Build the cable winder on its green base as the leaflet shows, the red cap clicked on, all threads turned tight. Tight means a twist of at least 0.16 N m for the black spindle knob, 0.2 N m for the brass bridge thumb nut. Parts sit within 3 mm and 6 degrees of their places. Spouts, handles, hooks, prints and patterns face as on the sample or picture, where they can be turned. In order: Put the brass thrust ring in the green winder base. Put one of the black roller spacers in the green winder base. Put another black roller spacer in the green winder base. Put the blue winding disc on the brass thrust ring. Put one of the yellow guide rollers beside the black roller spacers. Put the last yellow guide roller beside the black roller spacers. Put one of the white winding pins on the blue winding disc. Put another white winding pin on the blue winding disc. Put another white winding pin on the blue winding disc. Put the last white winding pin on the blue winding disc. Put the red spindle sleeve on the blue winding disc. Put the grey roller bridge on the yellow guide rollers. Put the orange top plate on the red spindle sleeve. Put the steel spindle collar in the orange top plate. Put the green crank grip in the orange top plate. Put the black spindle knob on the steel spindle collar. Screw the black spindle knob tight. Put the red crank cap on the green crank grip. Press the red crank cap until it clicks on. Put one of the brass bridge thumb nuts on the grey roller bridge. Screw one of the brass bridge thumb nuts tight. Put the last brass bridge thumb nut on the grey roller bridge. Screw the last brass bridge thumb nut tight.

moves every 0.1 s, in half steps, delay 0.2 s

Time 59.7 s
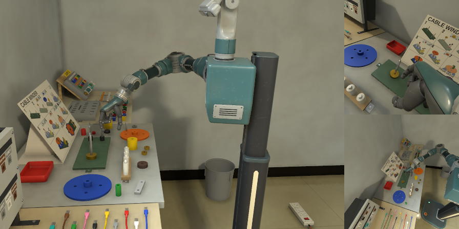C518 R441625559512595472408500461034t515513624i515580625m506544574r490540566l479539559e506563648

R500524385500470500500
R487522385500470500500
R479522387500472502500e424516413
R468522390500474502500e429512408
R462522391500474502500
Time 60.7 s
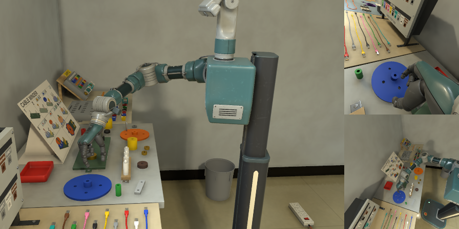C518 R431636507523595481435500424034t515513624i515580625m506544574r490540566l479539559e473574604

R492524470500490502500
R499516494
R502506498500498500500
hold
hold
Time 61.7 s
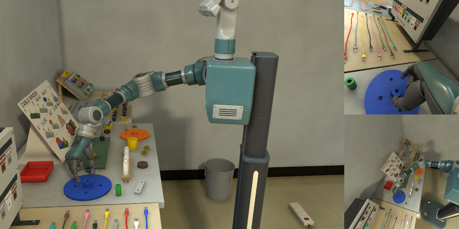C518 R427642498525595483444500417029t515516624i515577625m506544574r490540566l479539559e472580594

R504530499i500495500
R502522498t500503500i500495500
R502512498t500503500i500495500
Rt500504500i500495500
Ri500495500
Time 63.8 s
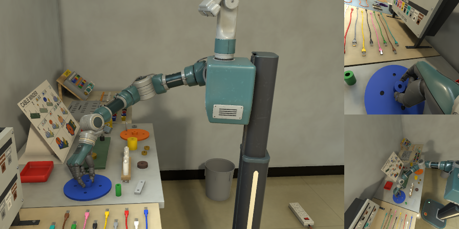C518 R428648498525595483444500417013t515525624i515563625m506544566r490541558l479540552e472583593

R502454498
R502422498500500502500m500501499r500501499l500501499
R502398502e489446517
R498386510e491436521
R495388530r500502499e497440532
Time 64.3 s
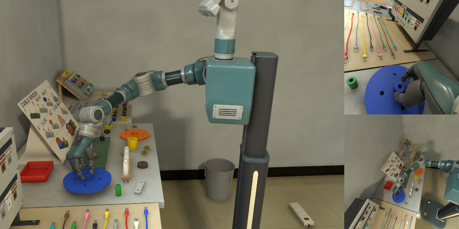C518 R428636498524596484444500417014t515525625i515563625m506545563r490542556l478541551e471576597

R491402555e507452548
R487422581e517468561
R485446599e526484569
R483464609e530492569
R481476612e532496566
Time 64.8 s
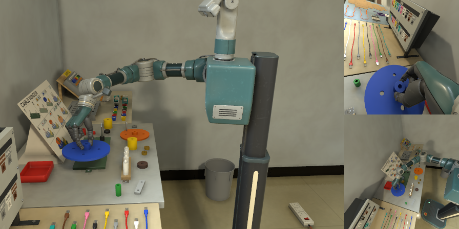C518 R425614514524596483444500417014t515525625i515563625m506545563r490543556l478541551e474564609

R481476612e535500562
R481476612500502500500e536498558
R483486607e529500547
R485504595
R490520567
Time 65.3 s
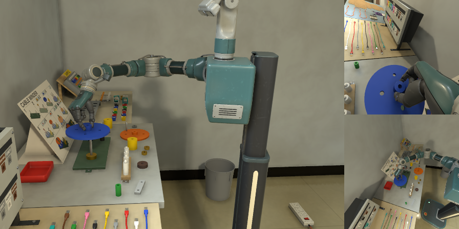C518 R420608542524596483443499418014t515525625i515563625m506545563r490543556l478541551e482563625

R495530534
R499524508
R502512498502500500500
hold
hold
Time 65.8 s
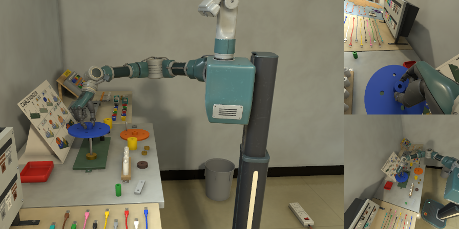C518 R418614552524596483443500418014t515525625i515563625m506545563r490543556l478541551e485567628

hold
R504504499500492500500
R504510501500484500500
R504514501500486500500
R502514498
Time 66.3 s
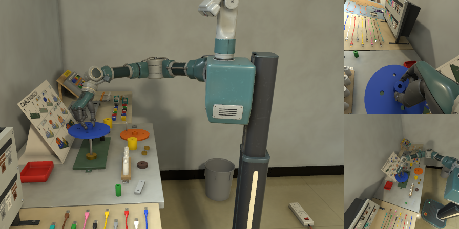C518 R418615552525596484447500415014t515525625i515563625m506545563r490543556l478541551e485568628

R502514498
R502514498
R502512498
R503510496
R503506496
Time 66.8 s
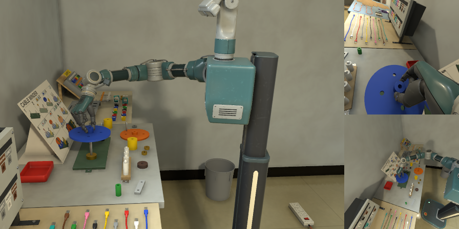C518 R418619552525596485450500414014t515525625i515563625m506545563r490543556l478541551e484570627

R502504498
R502502498
hold
hold
hold
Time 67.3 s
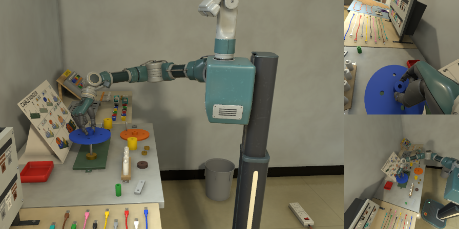C518 R418620552525596485450500414014t515525625i515563625m506545563r490543556l478541551e484571627

R502506498
R502518498
R502536498e497512493
R502550498
R502560498
R502564498
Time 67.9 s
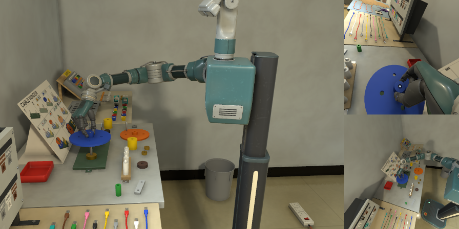C518 R418625552525596485450500414014t515525625i515563625m506545563r490543556l478541551e484573626

R502558498
R502550498502500500500t500520494i503482494
R502534498
R502522498
hold
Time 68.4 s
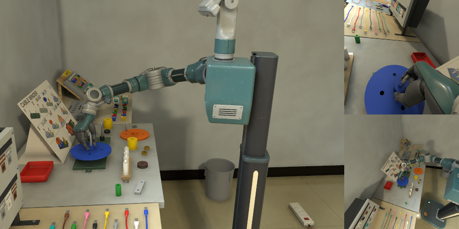C518 R418640552526596485450500414014t514525624i515563625m506545563r490543556l478541551e485581623

hold
hold
R502500498500504500500
R502500498500506500500
hold
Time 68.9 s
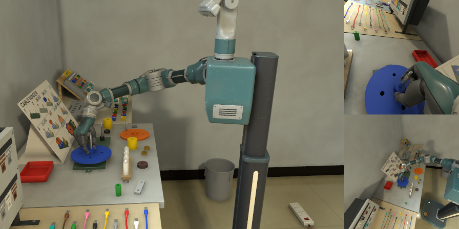C518 R418642552525596485449500414013t514526624i515564625m506545563r490543556l478541551e485581623

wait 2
Rt501510498i502490498
Rt499500500i500499500
Rt500499500i500501500
Rt500498500i500501500
Rt500498500i500502500
Rt500498500i500502500
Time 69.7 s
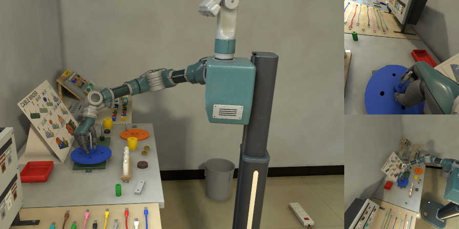C518 R418642552525596485447500415017t514523625i515566626m506545563r490543556l478541551e485581624

Rt501493500i500510499m500498503r500498504l500500502
Rt501486499i500514499m500499506r500499503l500499503
Rt501482500i500517500m500499509r500498507l501498506
Ri500514500m500500506r500499504
Rt500494500i500509500m500500505r500500504l500500503
Rr500500502l500500502
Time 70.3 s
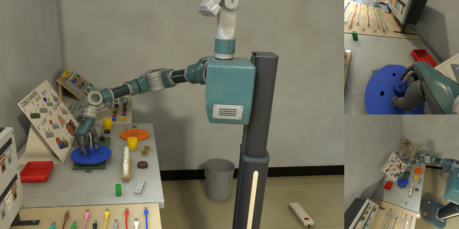C518 R419642552525596485447500415040t515508624i515583626m506543570r490541561l479540555e485581624

Rr500500502l500500502
hold
Rr500499502
Rl500500501
R502494498
R502482498
R500460498e497476506
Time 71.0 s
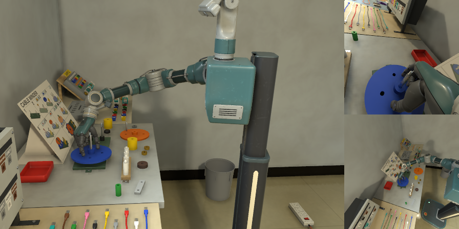C518 R419642552525596485447500415046t515505624i515589625m506543574r490540566l478539559e485581624

R500436498e496464510
R503414496e500458514
R507398497e498454514
R522398501500502500500e508450526
R547414507500506500500
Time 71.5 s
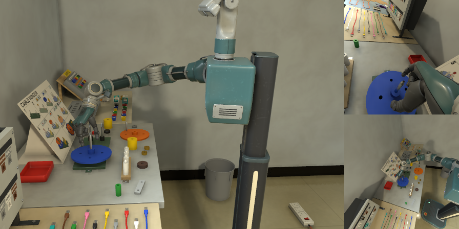C518 R419626552525596485447500415046t515505624i515589625m506543574r490540566l478539560e485572627

R575450514500512502500
R594488521502518502500
R601518530502520502500
R595532539502518500500
R585536552502518500500
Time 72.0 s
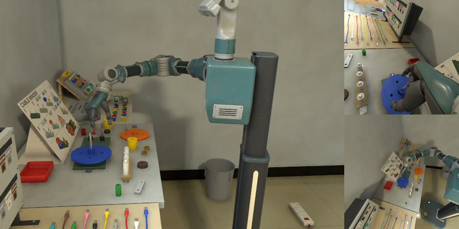C518 R436616557521596483438500422046t515505624i515589625m506543574r490540566l478539560e498566642

R575538566502518500500e594496557
R565536579502518502500
R556536586502518502500
R544540580502516500500
R533550564502514500500
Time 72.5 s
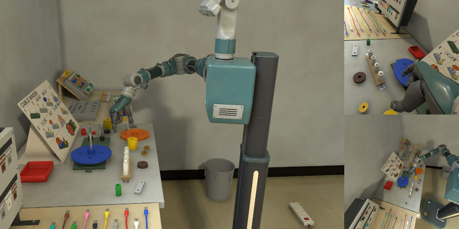C518 R454625574517597481426499433046t515505624i515589625m506543574r490540566l478539560e522565656

R520552540502508500500
R511544518
R503526505
hold
R502502498
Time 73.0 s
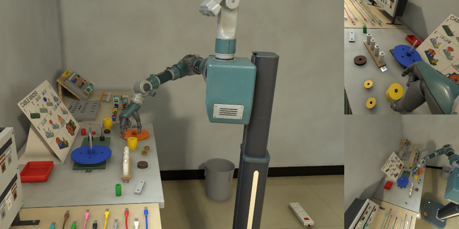C518 R458635584515597481422500437046t515505624i515589625m506543574r490540566l478539560e531567658

hold
hold
R501506496t501503500i500497500
R501516496t501505500i500495500
R502530498t500505500i500495500
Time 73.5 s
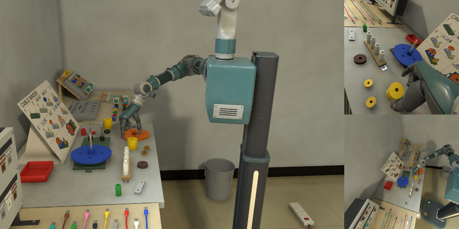C518 R458636584515597481422500437045t515505624i515588625m506543574r490540566l478539560e531567658

R504534501t500505500i500495500
R504532499t500505500i500495500
R502524498i500495500
Rt500504500i500495500
Rt500504500i500495500
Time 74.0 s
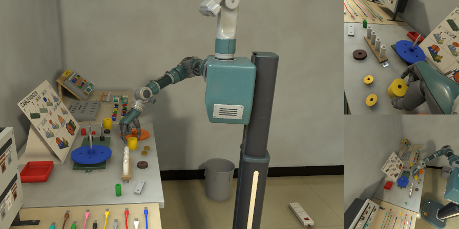C518 R459643584515597481422500437034t515513624i515580625m506543574r490540566l478539560e530570658

R503500496i500495500
Rt500504500i500495500
Rt500504500i500495500
Rt500501500i500499500
Rt501506499i501493499m500500499r500500499l501500499
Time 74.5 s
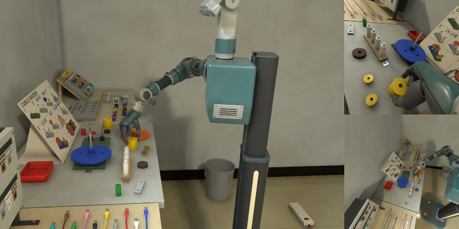C518 R459644584515597481422500437027t515517624i515574626m506543574r490540566l478539560e530570658

Rt501512498i501488497m500500497r500500497l501500497
Rt501516497i502484496
Rm500500497r500500497
Rt501516497i502485497m500500497r500500497l500500498
Rm500500497l500500498
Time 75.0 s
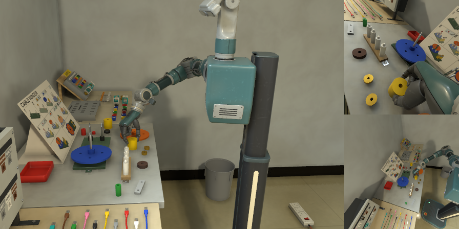C518 R459644584515597481422500437024t515518624i516572625m506543570r491540562l479539557e530570658

Rm500500497r500500497l500501498
R500492498m500500497r500500497l501501498
R500480498
R490462500m500500497r499501498l500501498
R472444508e494482501
R449432518e480480497
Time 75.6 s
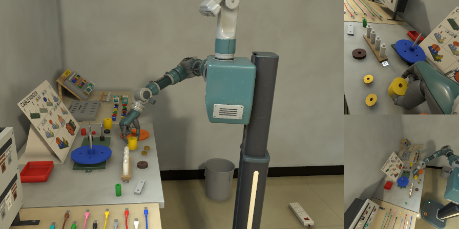C518 R458642584515597481422500437024t516518624i516572625m507543566r491540559l479541553e530569658

R429430525m500501498r500501498l500501498e469480493
R419430528
R416430530
R419430528m500501500r500502499
R418432530
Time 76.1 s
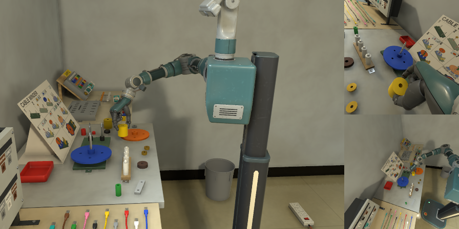C518 R443626590515597481422500437025t516518624i516572625m507544563r490542556l478542551e522565656

R421444528
R427462527
R447488518
R472510510
R492518501
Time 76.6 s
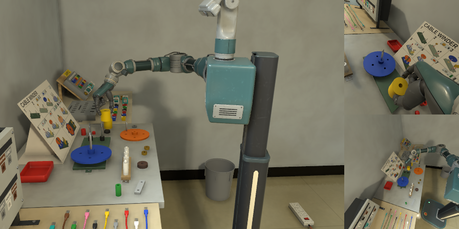C518 R423613598516597481422500437025t516518624i516572625m507545563r490543555l478542551e510564650

R502512498
hold
hold
R500498498
hold
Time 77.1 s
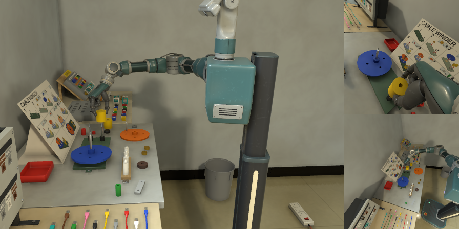C518 R421616599515597481422500437025t516518624i516572625m507545563r490543555l478542551e509565649

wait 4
R503496496
hold
hold
hold
R502508500
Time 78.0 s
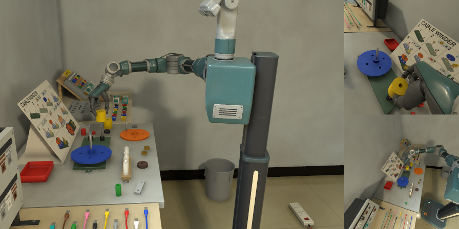C518 R420616598515597481422500437025t516518624i516572625m507545563r490543555l478542551e509565649

R502516500
R502522500e496506497
R502522498e494504497
R502526498e496506497
R502528498
R502522498
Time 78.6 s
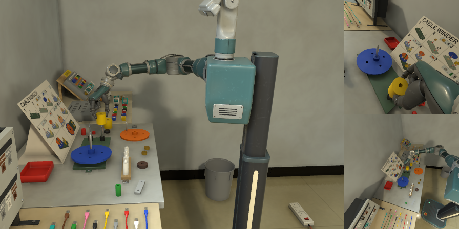C518 R421620599515597481422500437025t516518624i516572625m507545563r490543555l478542551e508566649

R502514498
R501504496
hold
R503498494
R505496497t500516498
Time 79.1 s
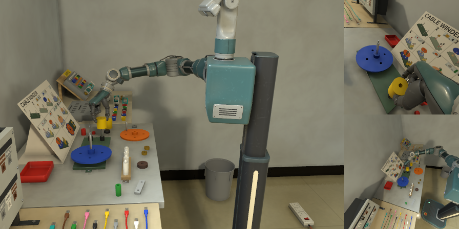C518 R420625599515597481422500437025t516518624i516572625m507545563r490543555l478542551e508567649

R506496499
R504498503
R500498502
R498500502
R499500496
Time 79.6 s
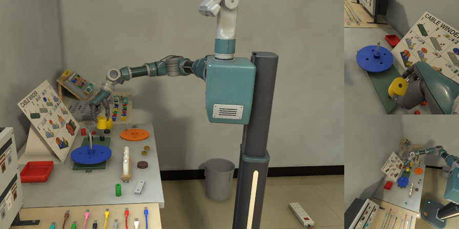C518 R421625599515597481422500437025t515518625i516572625m507545563r490543555l478542551e509567649

R503502494
R503502494
hold
hold
hold
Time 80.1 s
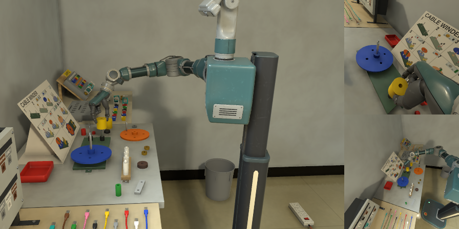C518 R421625599515597481422500437025t515518625i516572625m507545563r490543555l478542551e508568649

R502510498
R502524498
R502542498
R500550498
R502544498
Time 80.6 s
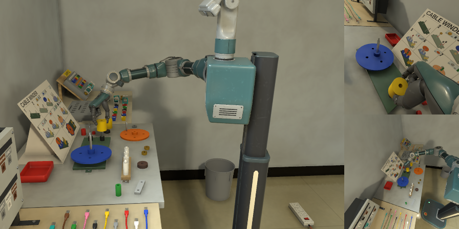C518 R420630599515597481422500437025t515518625i516572625m507545563r490543555l478542551e508570648

R503528496
R502510498
hold
hold
hold
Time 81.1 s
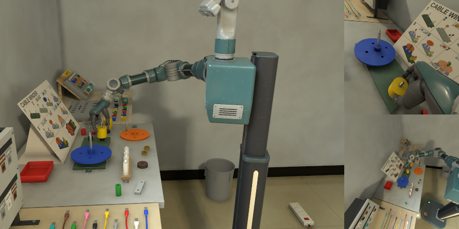C518 R421636599515597481422500437025t515518625i516572625m507545563r490543555l478542551e508573647

Rt500508499i501492499
Rt499500500i500499500
Rt500499500i500501500
R503502496t500498500i500501500
Rt500498500i500502500
Rt500497500i500503500
Rt500493500i500509500m500499504r500498504l500498503
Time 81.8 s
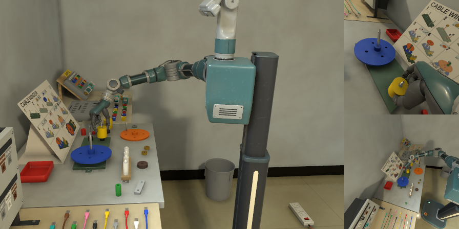C518 R421637599515597481422500437029t515516625i516574625m507545563r490543555l478542551e508573647

Rt500489500i500513500m500498507r500499503
Rm500498507r500498507l501498506
Rm500500506r500499504l500500504
Rm500500505l500500502
Rr500500502l500500502
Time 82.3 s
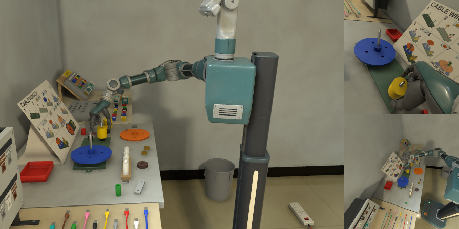C518 R421637599515597481422500437045t515505625i516588626m507543570r490541562l479540556e508573647

hold
Rt500501500r500500502
R502492498r500500502l500500501
R502480498
R502458502r500500502
R501434508l501500501e505468509
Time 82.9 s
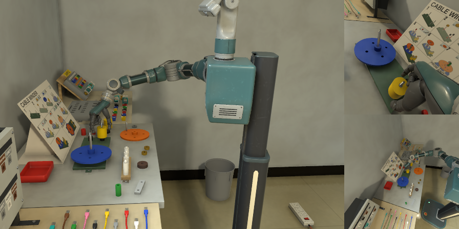C518 R421636599515597481422500437046t515505625i516588625m506543574r490541565l478540558e508572648

R500426524500506500500
R501438549500514500500l501499501
R501466573500522500500
R502494593500530500500
R500516601500532500500
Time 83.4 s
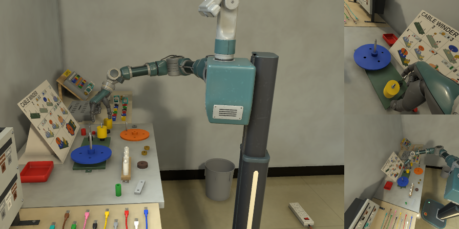C518 R420622606514597480418500442046t515505625i516588625m506543574r490541566l479539560e512566651

R500528603500532500500
R498532603500530500500e519504507
R500534603500530500500
R499530597502530500500
R501532587502528500500
